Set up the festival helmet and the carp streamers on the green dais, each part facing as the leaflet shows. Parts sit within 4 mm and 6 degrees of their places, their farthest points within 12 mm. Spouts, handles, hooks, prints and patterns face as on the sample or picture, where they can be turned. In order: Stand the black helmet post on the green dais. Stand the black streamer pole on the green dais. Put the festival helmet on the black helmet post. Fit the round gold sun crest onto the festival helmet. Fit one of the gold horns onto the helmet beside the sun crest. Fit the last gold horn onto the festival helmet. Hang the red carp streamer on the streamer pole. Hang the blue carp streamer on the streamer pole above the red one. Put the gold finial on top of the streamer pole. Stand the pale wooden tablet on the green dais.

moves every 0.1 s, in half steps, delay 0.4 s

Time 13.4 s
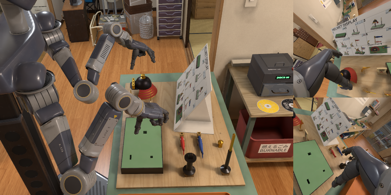C539 R496680429501600505586497551096t515488623i524605624m506606625r490540566l479539560e438687375 L489675534512599496411509456096t515512623i524395624m506394625r490460566l479461560e429675477

L524404496503516465500e536504551
L518400492507520464500e535504560
L509400484509524463500e533506567
L502404474514526466500e531506572
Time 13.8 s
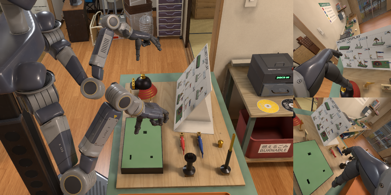C539 R496680429501600505586497551096t515488623i524605624m506606625r490540566l479539560e438687375 L496659535534594494412529462096t515512623i524395624m506394625r490460566l479461560e436676485

L495408466517530469500e531502578
L490416459518532471500e526500584
L484426453517532475500e522498590
L479438450518530479500e519492593
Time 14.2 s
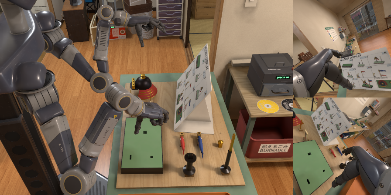C539 R496680429501600505586497551096t515488623i524605624m506606625r490540566l479539560e438687375 L500637531556583494418554480096t515512623i524395624m506394625r490460566l479461560e443677499

L478448448518528483500e516486596
L479458450513526489500e511478602
L481470451511524496500e505472604
L483488455509520501500e495468605
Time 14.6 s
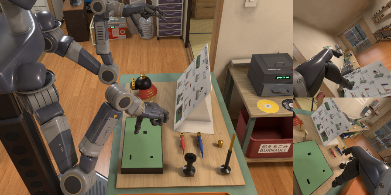C539 R496680429501600505586497551096t515488623i524605624m506606625r490540566l479539560e438687375 L498620520568573491428569508096t515512623i524395624m506394625r490460566l479461560e448676518

L485506461505516509500e487466606
L488524470506514517500e480464602
L489542480504510524500e472462598
L490558491501504529500e464464592
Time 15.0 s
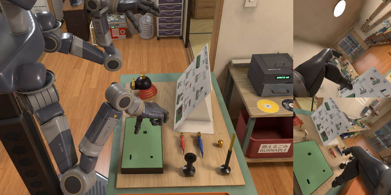C539 R496680429501600505586497551096t515488623i524605624m506606625r490540566l479539560e438687375 L495614509569571487433569527096t515512623i524395624m506394625r490460566l479461560e449670541

L491568503501500534500e457464586
L489574512500496538500e454464577
L486576522498492539500e453466567
L484574527498488537500e451468561
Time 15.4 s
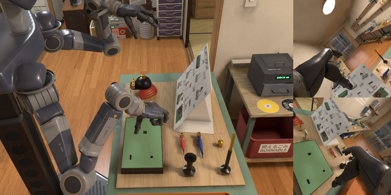C539 R496680429501600505586497551096t515488623i524605624m506606625r490540566l479539560e438687375 L493624504554583486424555534096t515512623i524395624m506394625r490460566l479461560e443661562

L483570531497486535500e452470552
L481564532496484533500e457472542
L481556532495484529500e461478534
L482546529496486525500e467480526
